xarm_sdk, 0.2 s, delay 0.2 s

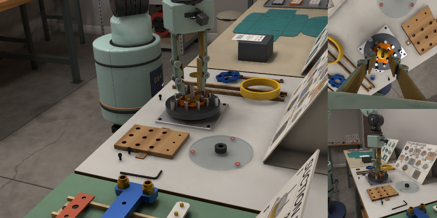R 490 -500 917, 0 0 -100, -72 -70 0, 49. Base. Camera 934 -1604 1413, -39 81 -43, 91 41 -6
arm.set_servo_cartesian([489.8, -499.6, 916.8, -179.9, -0.2, -45.9])
arm.set_gripper_position(236)
base.move(0.0, 0.0, 0.0)

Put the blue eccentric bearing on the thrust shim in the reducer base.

arm.set_servo_cartesian([451.4, -435.4, 923.3, -180.2, 0.0, -63.3])
base.move(0.0, -0.1, 0.0)
